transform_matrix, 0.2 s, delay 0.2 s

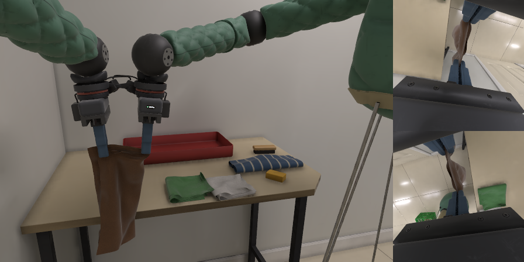R 480 397 203, 5 11 -99, 88 -47 0, 2. L 524 480 203, -4 -6 -100, -88 47 1, 3. Base. Camera -55 697 417, 73 -62 -28, -65 -76 0
right matrix: 0.464 0.884 0.055 0.480 0.877 -0.467 0.108 0.397 0.121 -0.002 -0.993 0.203; gripper: 0.002
left matrix: -0.464 -0.885 -0.042 0.524 -0.883 0.466 -0.062 0.480 0.075 0.008 -0.997 0.203; gripper: 0.003
base: 0.000 0.000 0.000

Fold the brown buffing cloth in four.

right matrix: 0.465 0.884 0.054 0.482 0.877 -0.468 0.107 0.396 0.120 -0.002 -0.993 0.165; gripper: 0.000
left matrix: -0.466 -0.884 -0.040 0.526 -0.882 0.467 -0.062 0.478 0.073 0.006 -0.997 0.165; gripper: 0.000
